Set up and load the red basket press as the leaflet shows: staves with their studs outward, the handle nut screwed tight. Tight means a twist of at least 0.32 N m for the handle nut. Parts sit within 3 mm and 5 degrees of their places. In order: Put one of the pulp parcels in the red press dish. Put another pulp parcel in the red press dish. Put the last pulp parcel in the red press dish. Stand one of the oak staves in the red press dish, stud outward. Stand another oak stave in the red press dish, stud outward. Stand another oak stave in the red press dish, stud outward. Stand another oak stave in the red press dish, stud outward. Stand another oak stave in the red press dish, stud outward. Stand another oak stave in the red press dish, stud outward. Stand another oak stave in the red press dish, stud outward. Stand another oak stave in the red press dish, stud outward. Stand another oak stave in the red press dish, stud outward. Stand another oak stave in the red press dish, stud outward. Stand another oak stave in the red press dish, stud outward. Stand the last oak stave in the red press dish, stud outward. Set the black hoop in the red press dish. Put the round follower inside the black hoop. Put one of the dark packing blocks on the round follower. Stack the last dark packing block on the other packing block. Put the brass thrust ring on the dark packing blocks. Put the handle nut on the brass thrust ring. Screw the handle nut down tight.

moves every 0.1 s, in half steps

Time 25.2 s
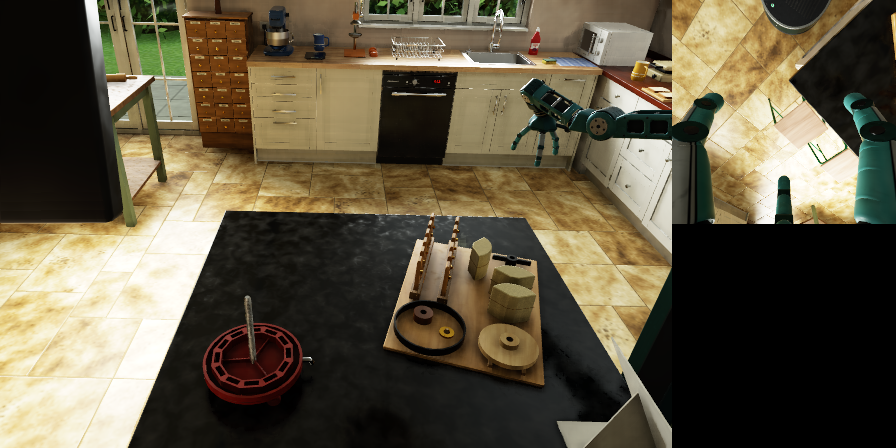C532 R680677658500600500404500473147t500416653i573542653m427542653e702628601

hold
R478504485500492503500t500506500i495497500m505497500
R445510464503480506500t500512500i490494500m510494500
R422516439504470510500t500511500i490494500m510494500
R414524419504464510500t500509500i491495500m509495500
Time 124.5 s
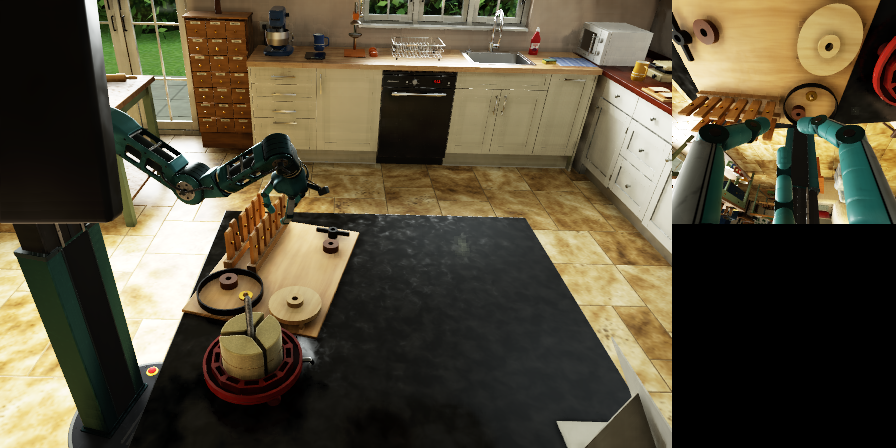C532 R463671537475595519435498424039t500472652i524514652m476514652e409646526

R475522627510464499500
R472524627509464497500
R469524627507464496500
R465528628506464494500
R462530625506466494500
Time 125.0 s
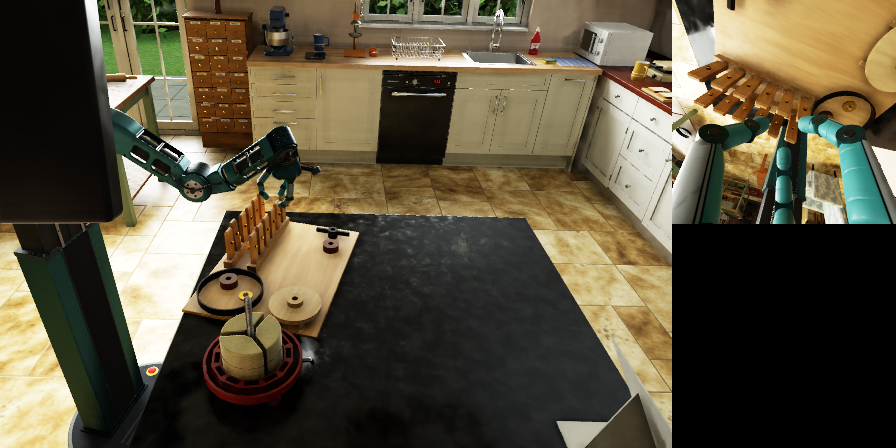C532 R455678571473595515464504407040t500471652i524514653m475514652e406654544

R461532624506466492500
R460532622503466489500
R457534619502466487500
R453538618500466486500
R448542616499464482500
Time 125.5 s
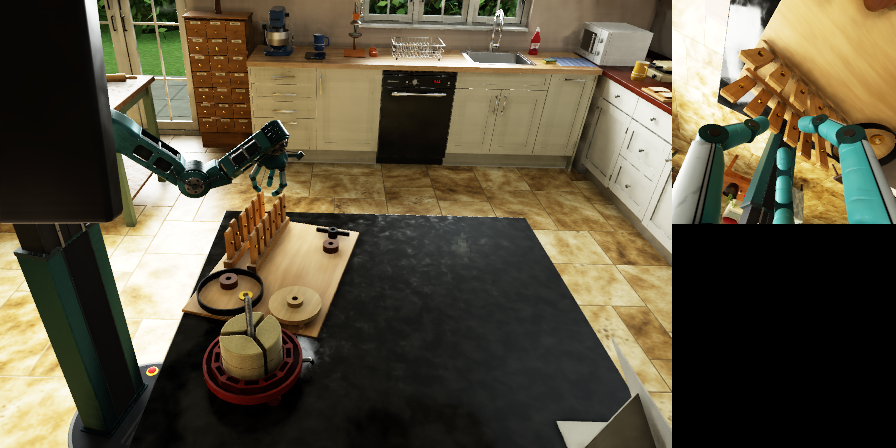C532 R443688603480598508495508400040t500471652i524514653m475514652e398661562

R446544614498462480500
R443546608495462477500
R446544599495464474500
R463532571496474479500
R484518541497484486500
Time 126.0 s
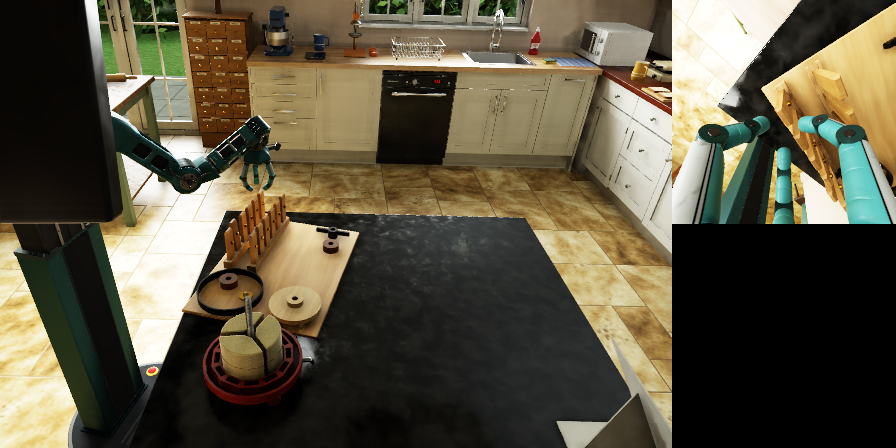C532 R432698627498600500526500403040t500471652i524514653m475514652e387666576

R498508516
hold
hold
hold
hold
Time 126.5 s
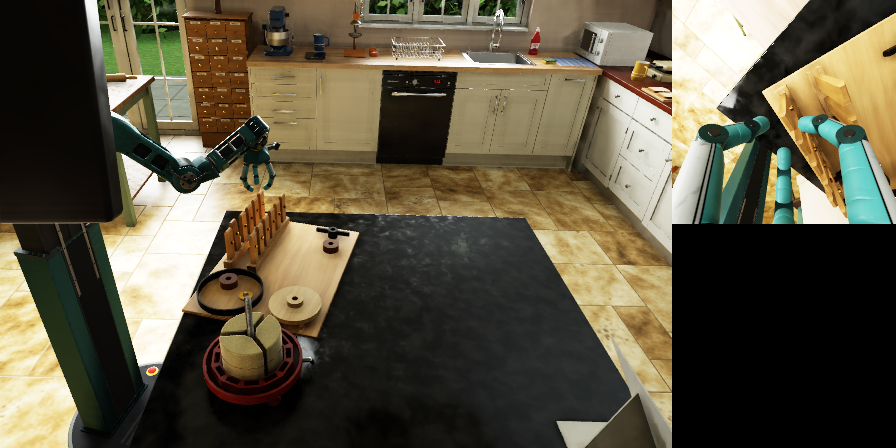C532 R432699628500600500527500404040t500471652i524514653m475514652e386666577

hold
hold
hold
R501520499t500504500i496497500m503498500
R503538500501502499500
R501540501t500504500i495497500m503498500
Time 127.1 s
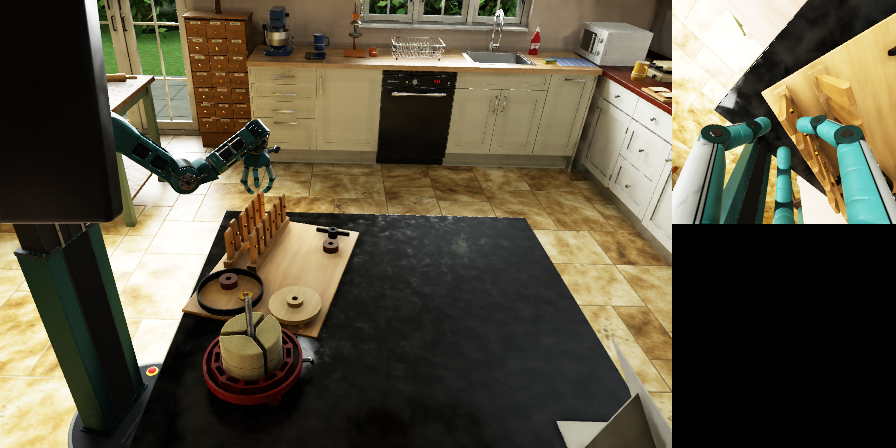C532 R432703628500600500527500404035t500474652i522513653m477513652e385667576

R500530500t500504500i495497500m504498500
R499520499t500504500i495497500
R500510500t500504500i495497500m504498500
Rt500504500i495497499m504498500
Rt500504500i495497499
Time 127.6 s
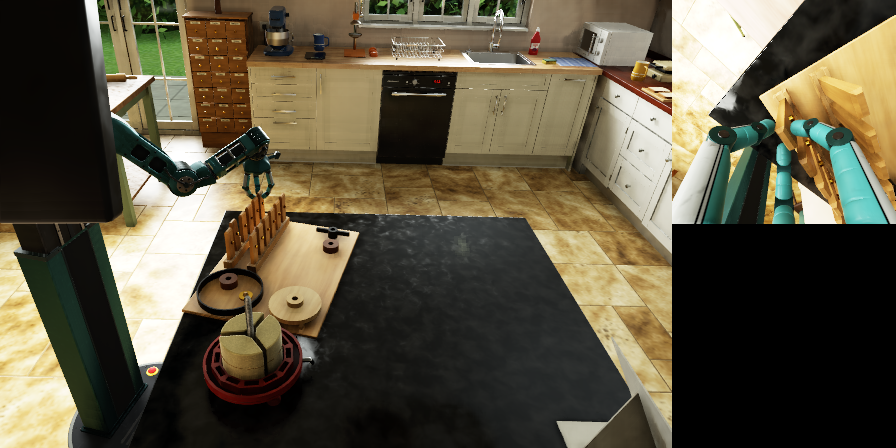C532 R432708628500600500526500404022t500480652i515509653m482511652e384668576

R500500500t500504500i495497500m504498500
Rt500504498i494496497m506497497
Rt500515492i480488487m520489488
Rt500524485i468482474m531482477
Rt500526484i464480469m532482475
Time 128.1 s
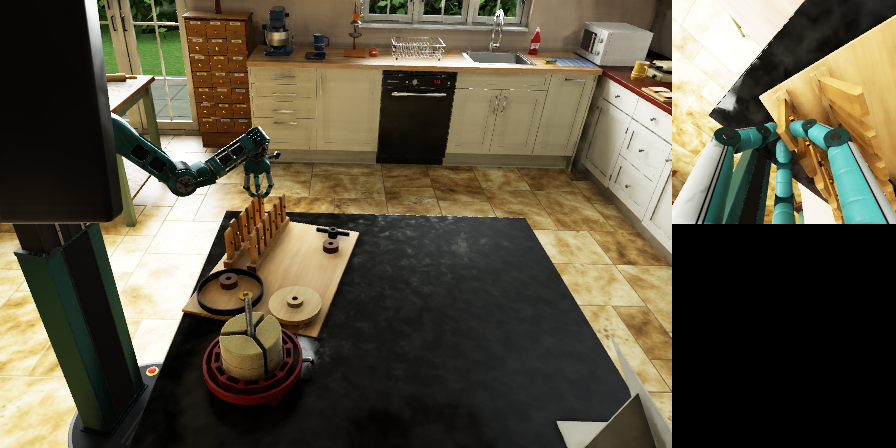C532 R432708628500600501526500404012t500486650i514508653m488507649e384668576

Rt500521486i464479469
R497496500t500516489m524486480
R497492500
R499484501
R500474500
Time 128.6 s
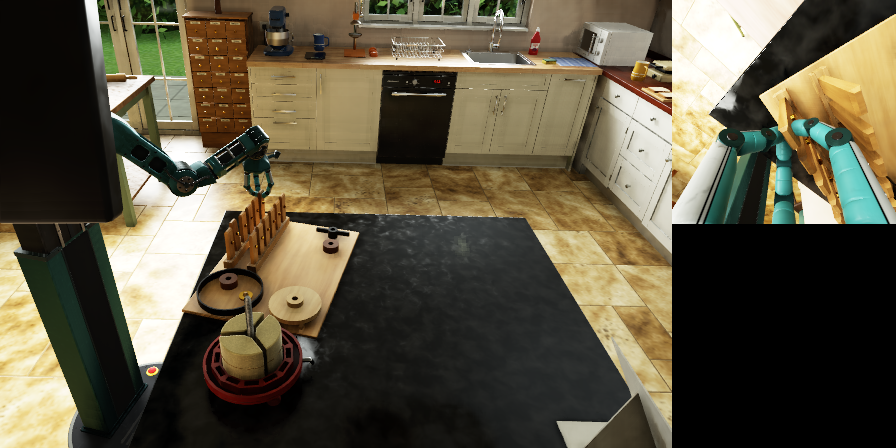C532 R432707628500600500526500404005t500493647i516509653m493504648e384668576

R500460500
R500452500
R500456500
R500470500
R500484500
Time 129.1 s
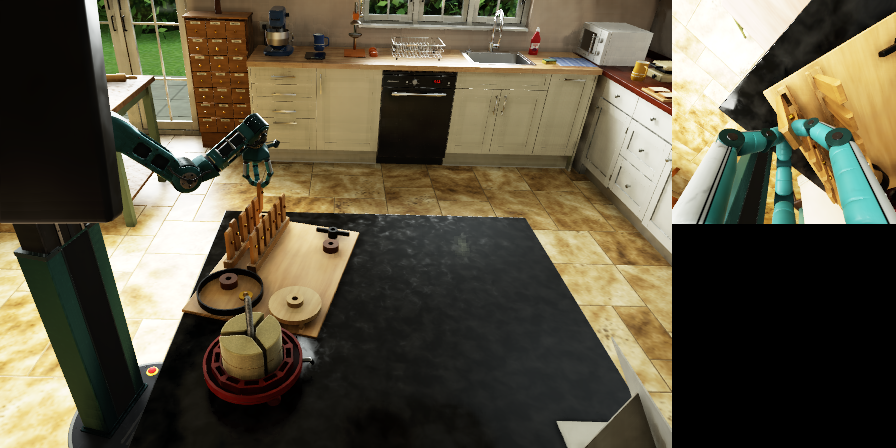C532 R432696628500600501527500404005t500494647i516509653m493504648e386665577

hold
hold
hold
R510460487507512502500
R520418472514526503500
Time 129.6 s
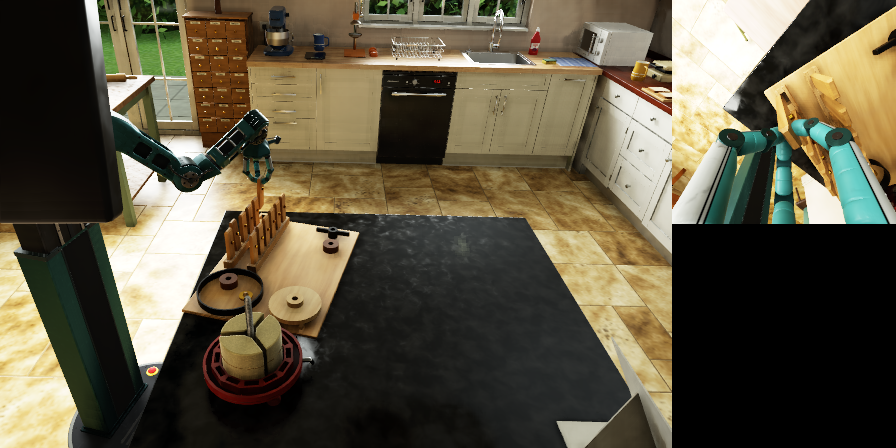C532 R433690627500600504521504402005t500494647i516509653m493504648e387665577

R529396450520536503500
R531398431523538503500
R534408411518540502500
R533424399514542503500
R532444386507542504500
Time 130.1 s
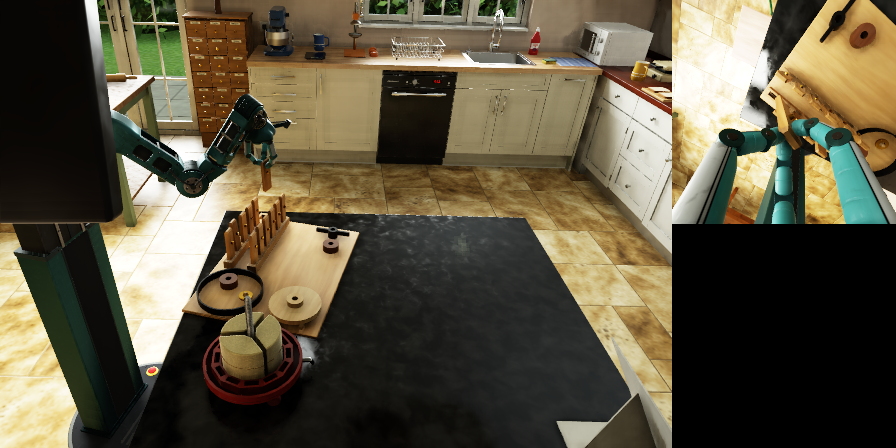C532 R442666606502598520485520403005t500494646i516509653m493504648e395663566

R530458379503540506500
R529472375500542506500
R529482372500542506500
R526490372498544507500
R526492372497546506500
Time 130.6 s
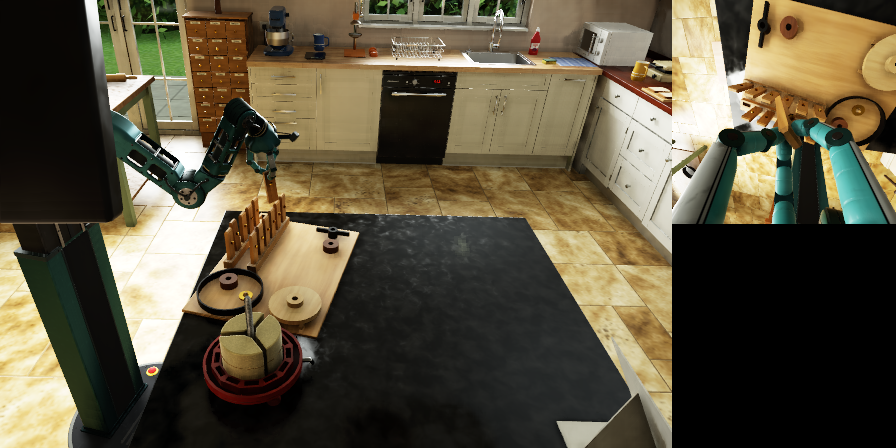C532 R449661572505598520448519417005t500494646i516509653m493504648e399662548

R522498370497548506500
R518502369497546506500
R509506369498546507500
R504508369497546508500
R497512370497546508500
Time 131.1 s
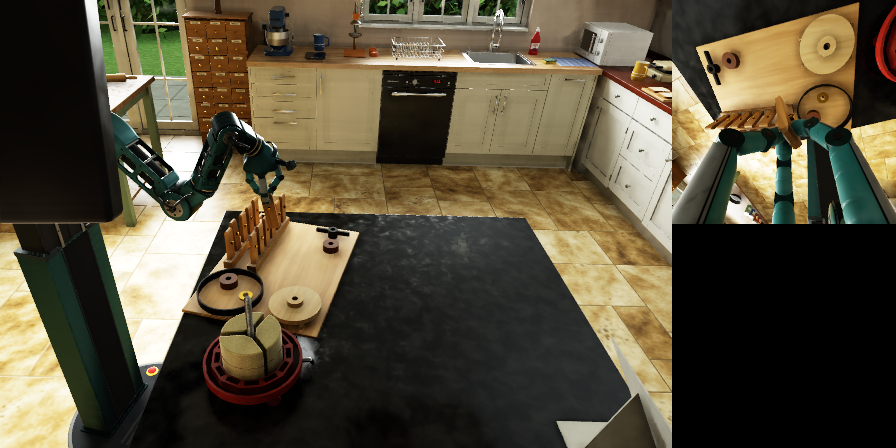C532 R452662537506599516417514446005t500494646i516509653m493504648e398661531

R490514371496544510500
R482516372496544510500
R475516374496544513500
R468520375497544514500
R461522376497542514500
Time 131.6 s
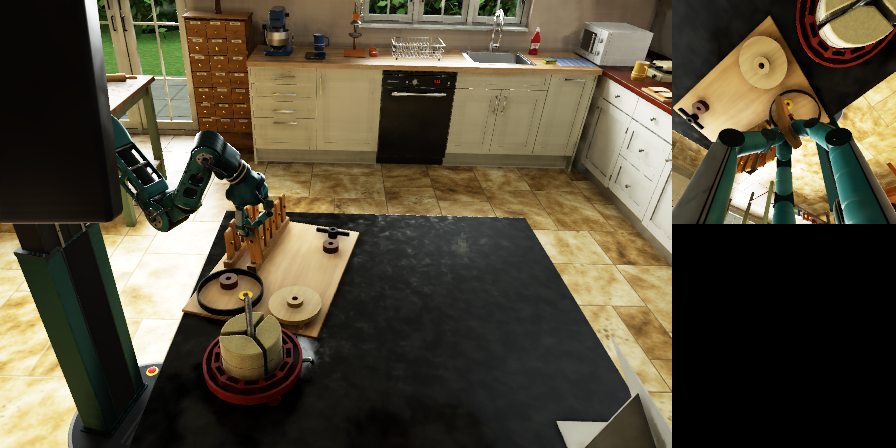C532 R446667503500599513401502484005t500494646i516509653m493504648e393661516

R454524380495540515500
R448526383495540518500
R441528387497538520500
R438530390497536520500
R444534387495534518500
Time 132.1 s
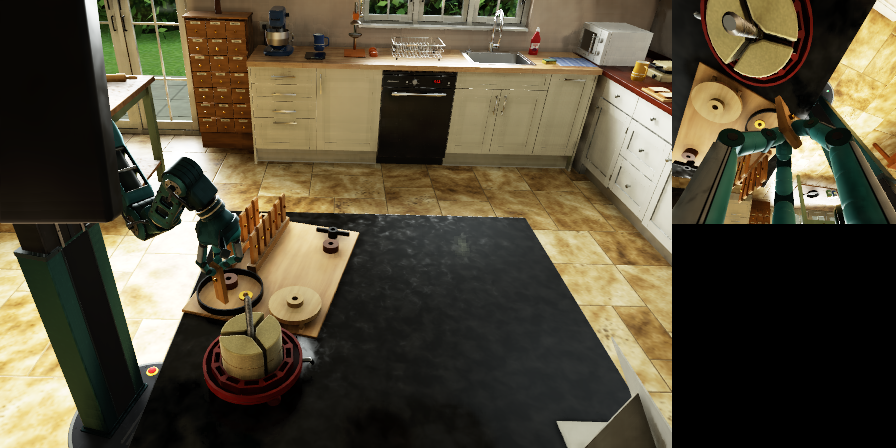C532 R431674473488598513403486519005t500494646i516509653m493504648e385659504

R458538385494532514500
R487538382487528504500
R512540383480524497500
R530548402477516494500
R538554427477510494500
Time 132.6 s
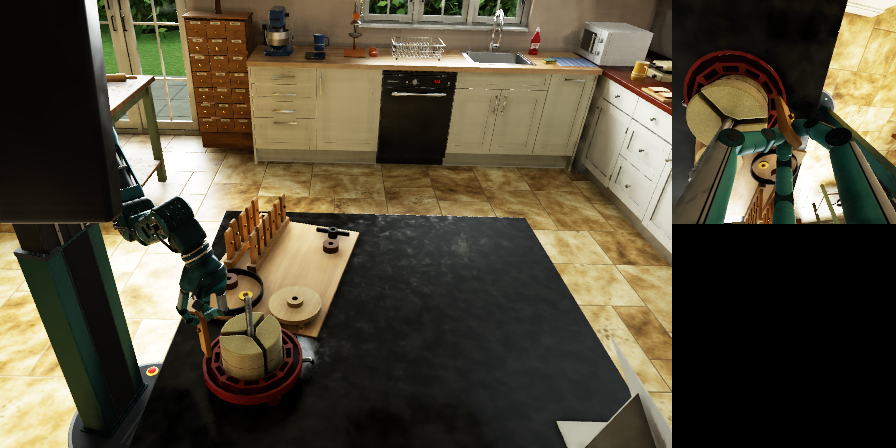C532 R430686444488599504410487541005t500494646i516509653m493504648e382654495

R537544470485504495500
R534528503
R524516516
R515510513
R508504506499500499500
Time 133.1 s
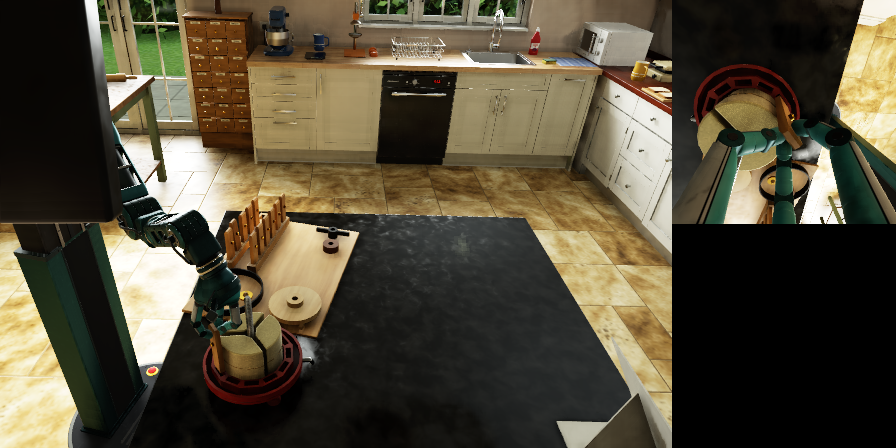C532 R436692443489599499410491543005t500494646i516509653m493504647e384655497

hold
R500500500
hold
hold
hold
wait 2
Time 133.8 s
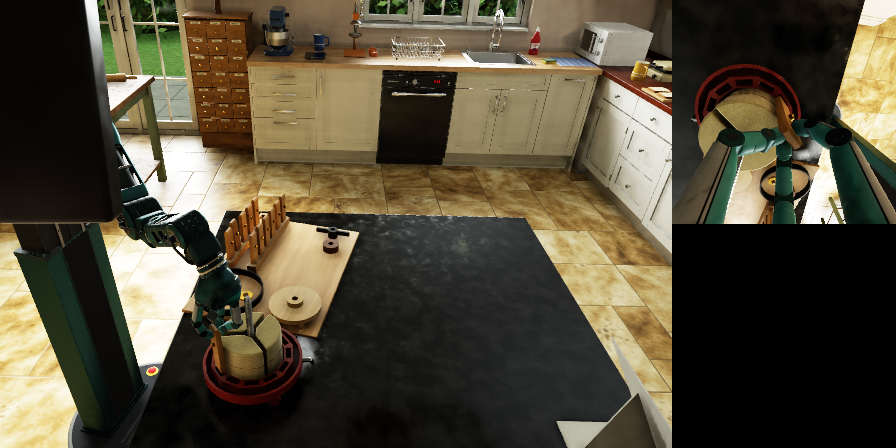C532 R437692443490599499410491543005t500494646i516509653m493504647e384655497

R497504500499500499500
R496508501497500500500
R499512501
R501510501
R500510500
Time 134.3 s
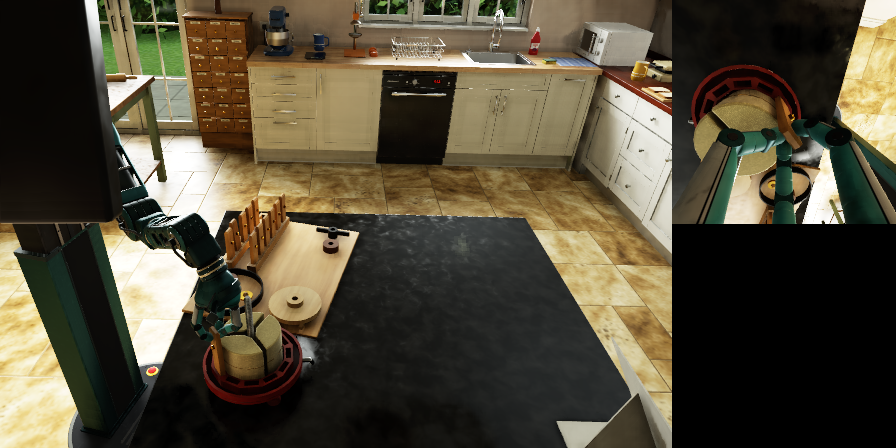C532 R436694444490599498410492543005t500494646i516509653m493504647e384656498

R500512500
R500512500
R500512500
R499512501
R499512501
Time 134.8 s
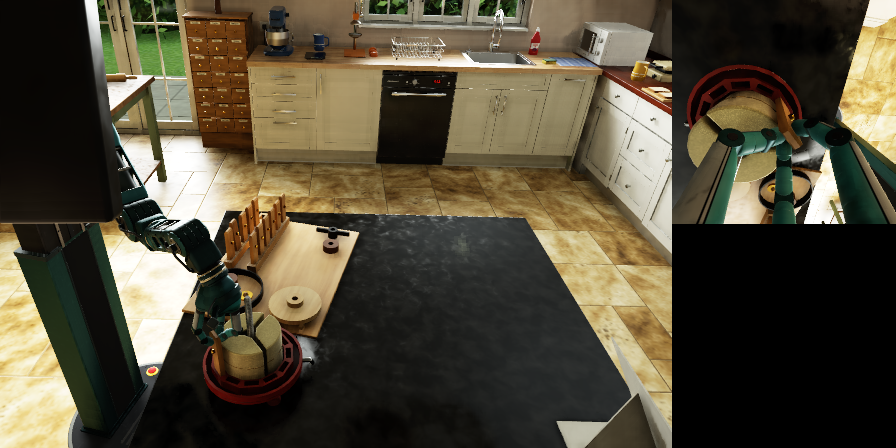C532 R436698444490599498410492543005t500494646i516509653m493504647e383657499

R500510500
R500510500
R500508500
R499506501
hold
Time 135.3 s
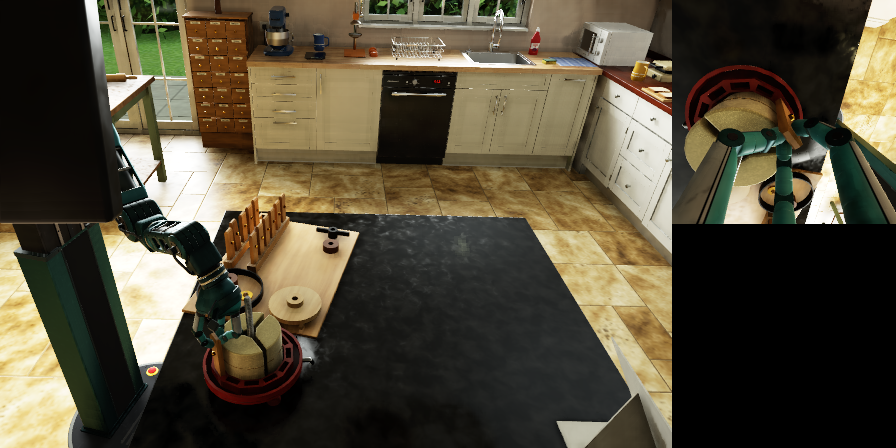C532 R436699443490599497410492543005t500494646i516509653m493504647e383658499

hold
hold
R501500499500500500500
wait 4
R499502501t500514491i463479470m522487481
R499504501t500505496i473485481m513493490
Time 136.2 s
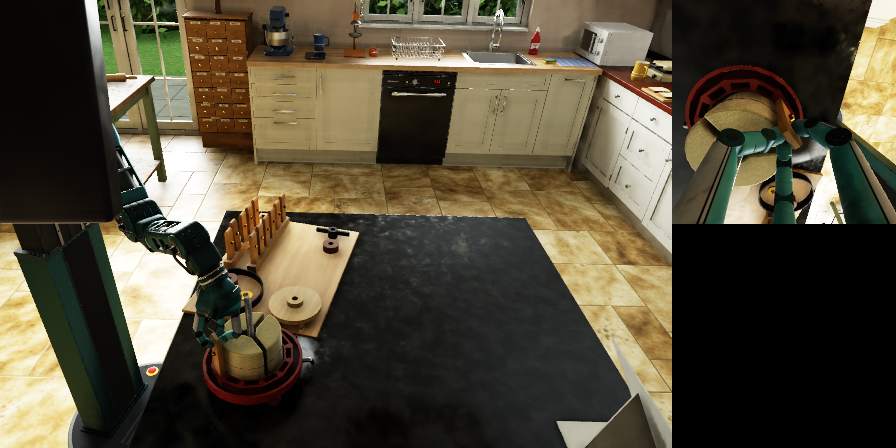C532 R436699443490599497410492543005t500494646i516509653m493504647e383658499

Rt500489503i494496494m495503501
R500506500t500479506i507504499m483510505
Rt500477507i509505500m480512506
R500502500t500482504i511506501m481511505
Rt500495501i505503501m492504502
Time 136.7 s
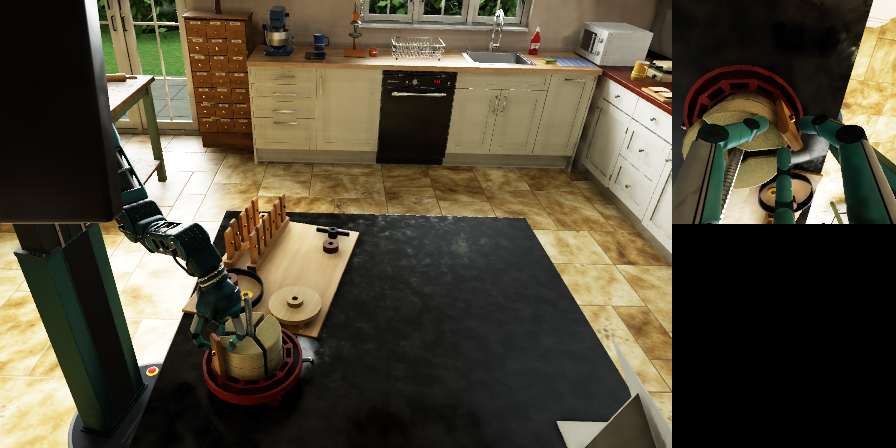C532 R436700443490599497410492543040t500470653i524514652m475514653e383658499

Rm499500500
Rt500503499
hold
hold
hold
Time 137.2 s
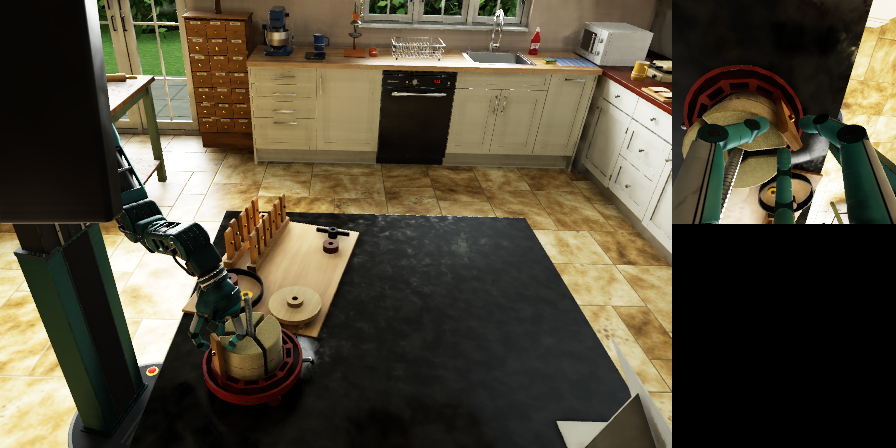C532 R436700443490599497410492543042t500471652i526515653m474515653e382658499

R500492500
R499466501
R493442510501498499500
R473442535503486494500
R454456564504474493500
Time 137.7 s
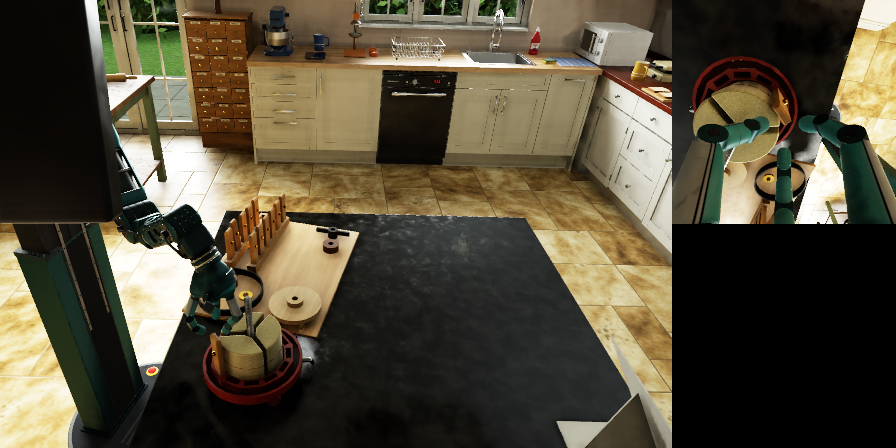C532 R433689448493600498407494537042t500471652i526515653m474515653e382659499

R449470594504462493500
R454478617506452492500
R468488628506444492500
R481496633507442493500
R495506633509440494500
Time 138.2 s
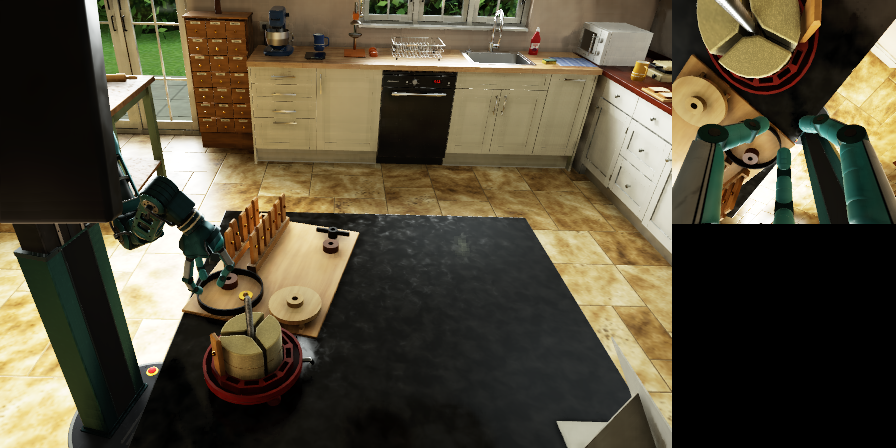C532 R424685479502600499400502492042t500471652i526515653m474515653e372672511

R505512632511440495500
R512514633511440495500
R519514632513440493500
R526514633513440493500
R527514632513440493500
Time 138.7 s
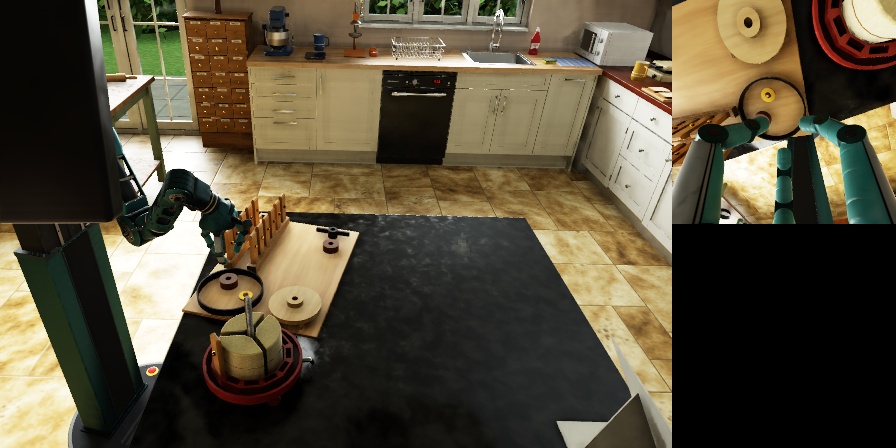C532 R429688514505599510419510442042t500471652i526515653m474515653e371677524

R525516632511440492500
R523518631511440492500
R523520631511440492500
R522520632511440492500
R525518632510442490500
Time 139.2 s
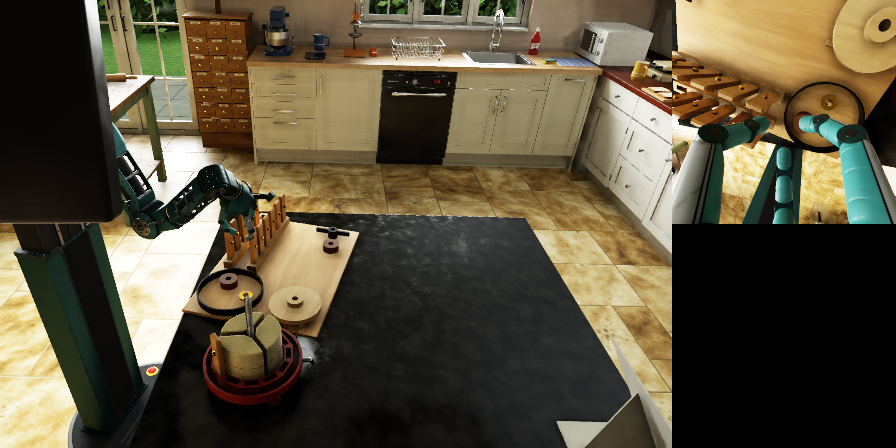C532 R434693545504598519456519412042t500471652i526515653m474515653e374679535

R529516631509444486500
R530514632509446483500
R530514632509448483500
R529514631509450480500
R527516624509454480500
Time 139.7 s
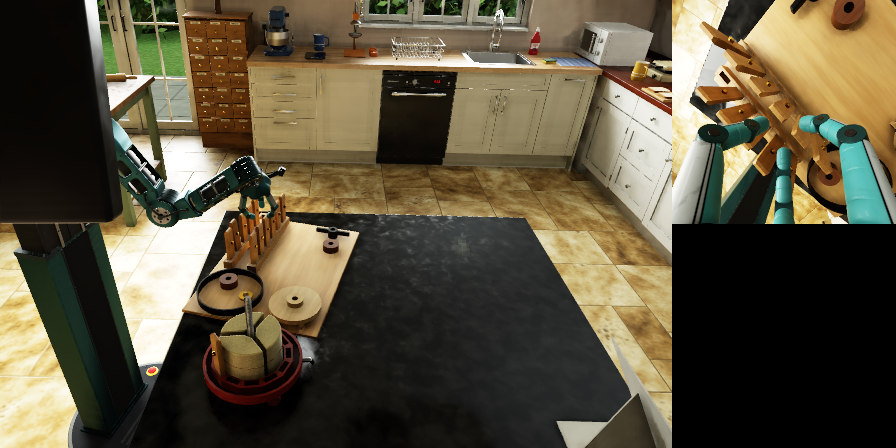C532 R442697582507596529510528404042t500471652i526515653m474515653e380676546

R521514605507464485500
R514510581506474489500
R509506550504486493500
R504504524503492494500
R500502508
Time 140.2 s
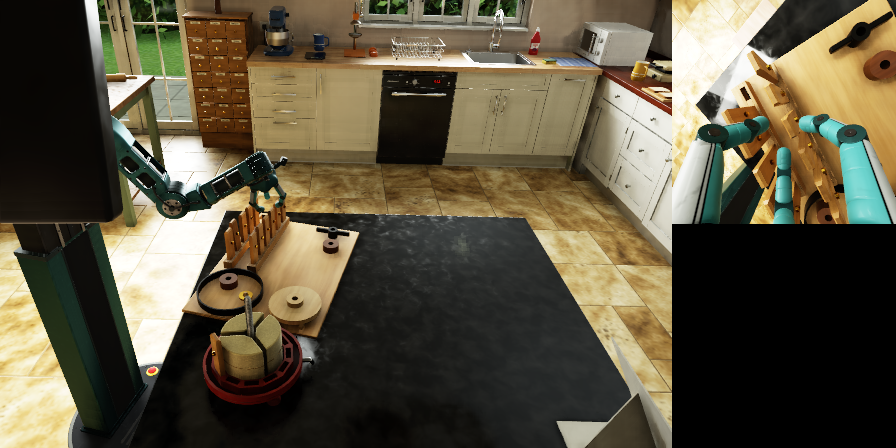C532 R445699597509594533529529409042t500471652i526515653m474515653e384673553

hold
hold
hold
hold
R500520500501502501500t500503500i497498500m503498500
R500540500t500504500i495497500m505497500
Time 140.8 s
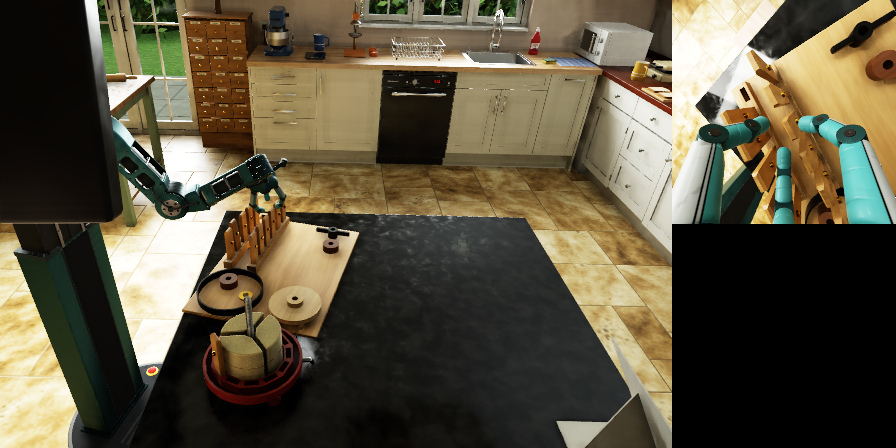C532 R445702597508594533528530409039t500473652i524514653m476514653e384674553

R500542500t500504500
R500530500t500504500i495497500m505497500
R500520500t500504500i495497500m505497500
R500512500t500504501i495497500m505497500
Rt500504501i495497500m505497500
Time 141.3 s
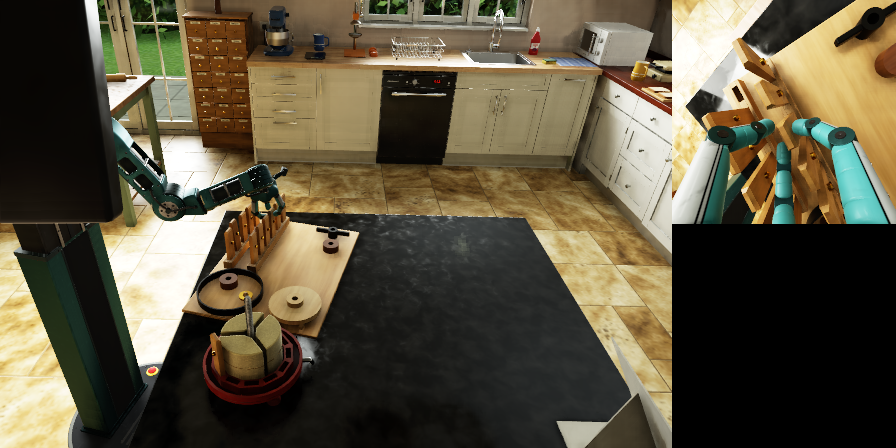C532 R445708597508594534528530409024t500478652i518510653m482510653e382675553

Rt500505500i495497500m505497500
Rt500506500i495497500m505497500
Rt500506499i499499499m501499499
Rt500506499m500500499
Rt500506497i490494495m509495496
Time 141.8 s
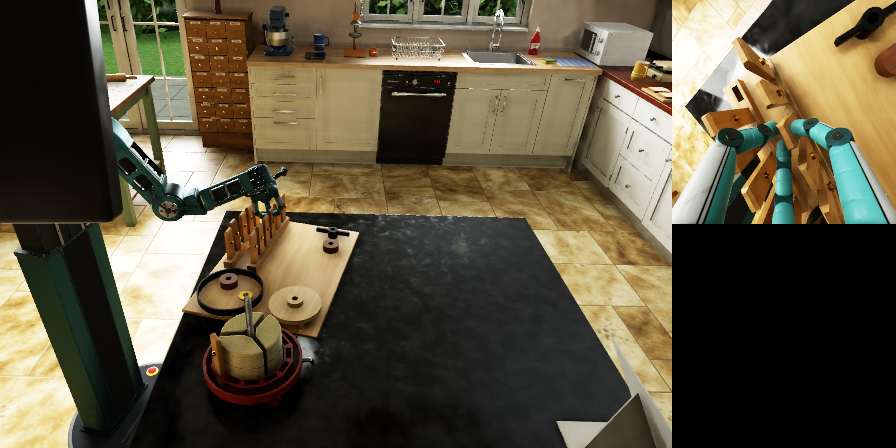C532 R445708597508594534528530409016t500486653i516509653m486508653e382675553

Rt500516491i475486485m523487486
Rt500525484i464479473m533481475
R500496500t500526482i461478468m532481471
R500492500t500521485m529483474
R500484500t500519486i461478469m528484475
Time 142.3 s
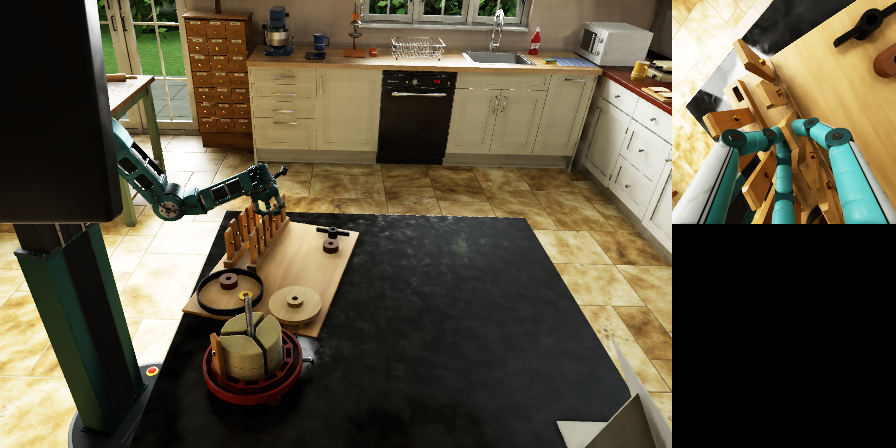C532 R445707597509594533528530409005t500493648i516509653m494503650e382675553

R499474501t500519487
R499460501i462478470m527485476
R500452500
R500458500
R500470500
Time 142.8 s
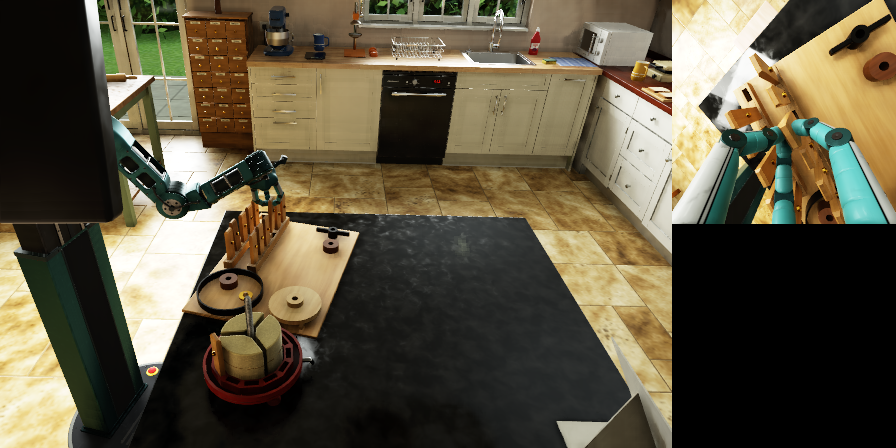C532 R445697597509594533528530409005t500494648i516509653m494503650e384673553

R499486499
Rt500518488m526485477
R500500500
hold
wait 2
R533494471499510499500t500517488i463478471
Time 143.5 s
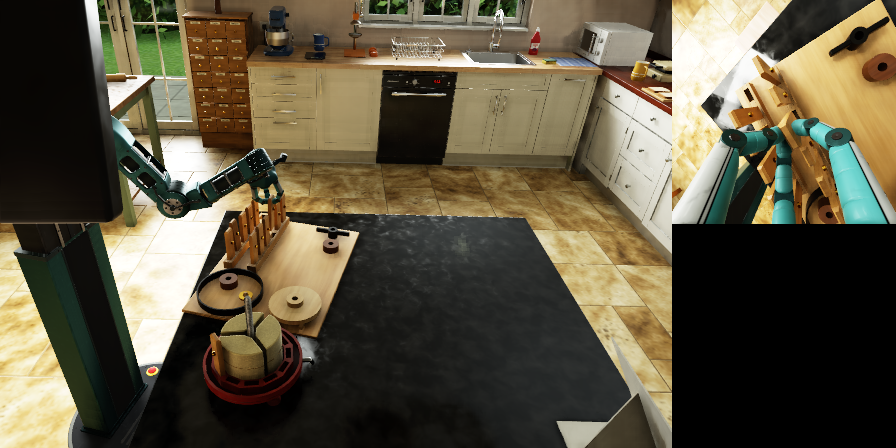C532 R445696597508594534528530409005t500494648i516509653m494504650e385673553

R565488440500520497500
R582484418499528496500
R582484404497530497500
R580482393496532496500
R573482388496532496500
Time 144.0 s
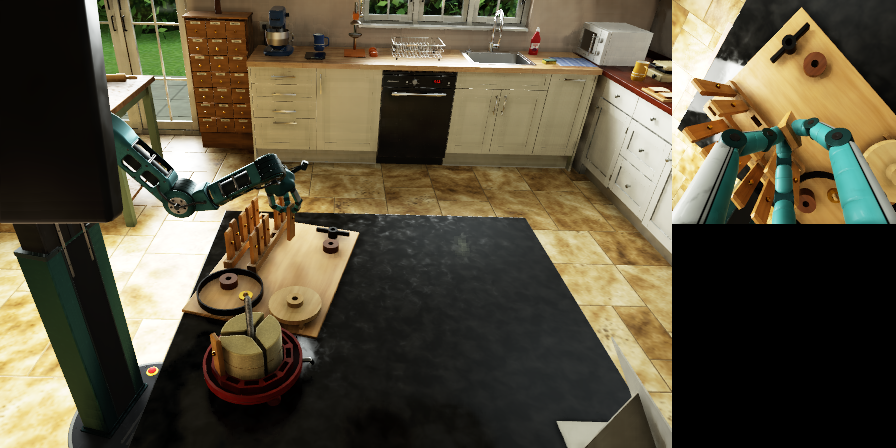C532 R465692576518594529506528404005t500494648i516509653m494503650e394667544

R564482385496532496500
R559480382496532496500
R550480379496532496500
R545480373494532497500
R538480372494532497500
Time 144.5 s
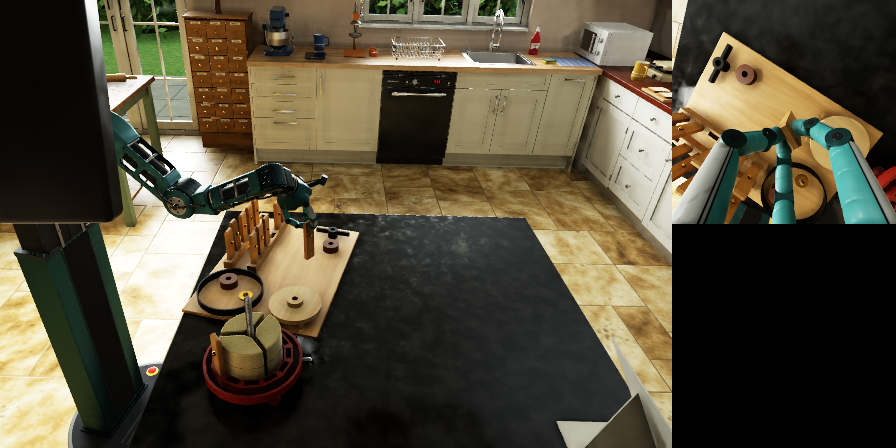C532 R480687544528594519479525406005t500494648i516509653m494503650e400660531

R531478370493532496500
R522476373492532497500
R515474372493532498500
R509472371493532498500
R504472369490534498500
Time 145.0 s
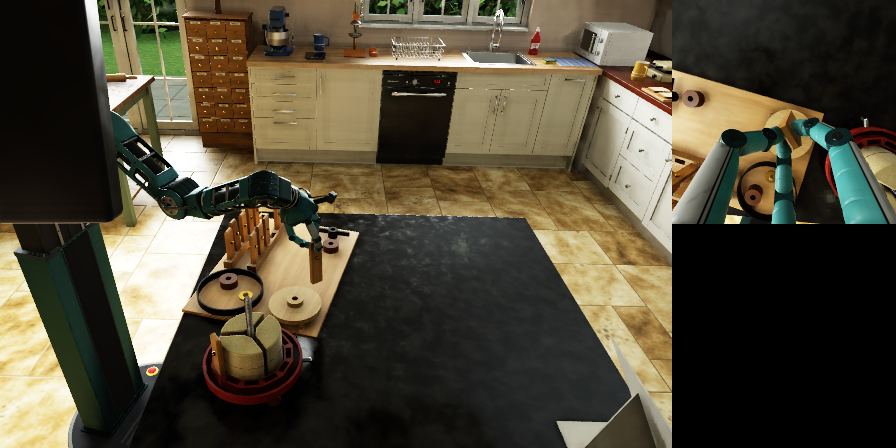C532 R485681509533594505453521414005t500494648i516509653m494503650e402652517

R495472371490534498500
R488472372492534500500
R482470372492534500500
R475472374492534500500
R465474375492536500500
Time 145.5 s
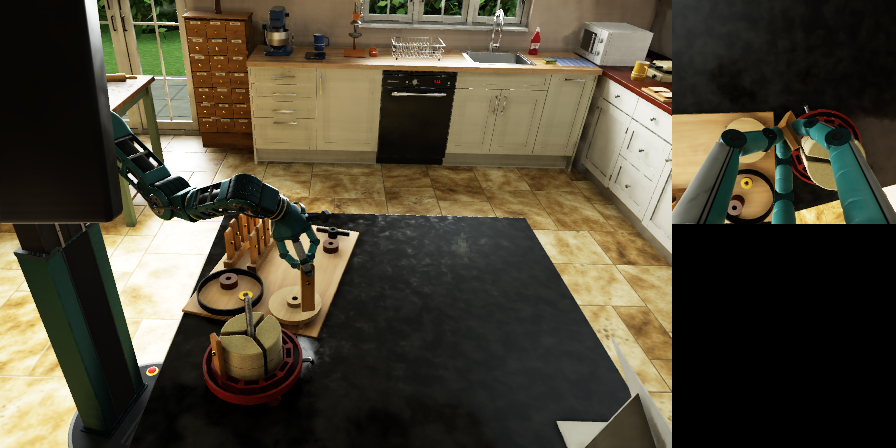C532 R482674475532594488429515432005t500494648i516509653m494503650e400645505

R456478376493536498500
R444486382496536499500
R434494386497538500500
R424508395501540499500
R414524405504538496500
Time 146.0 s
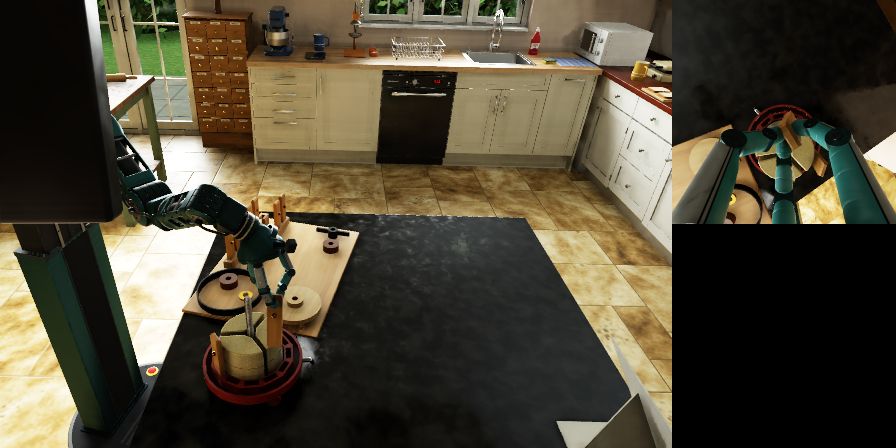C532 R466671443526593475410514459005t500494648i516509653m494503650e392644494

R405544422509536494500
R402558442513536493500
R414570477517530492500
R436572509517522492500
R470556526
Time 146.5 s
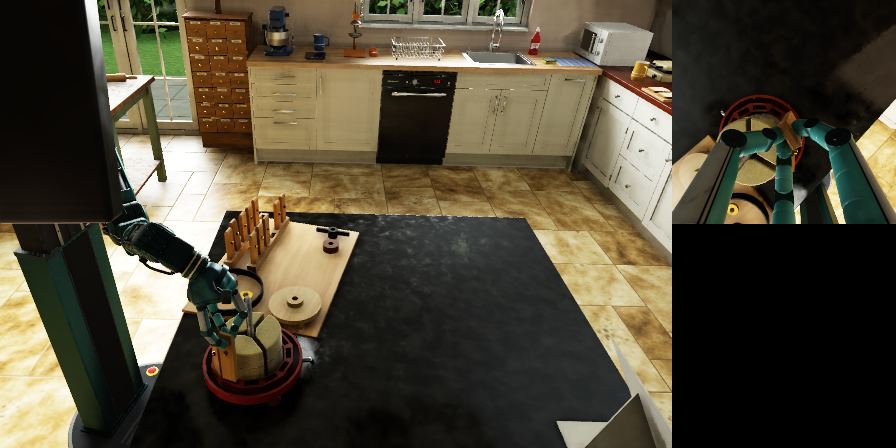C532 R443687432525595480403524489005t500494648i516509653m494503650e376657493

R498532530503504500500
R512516524
R510512516
hold
hold
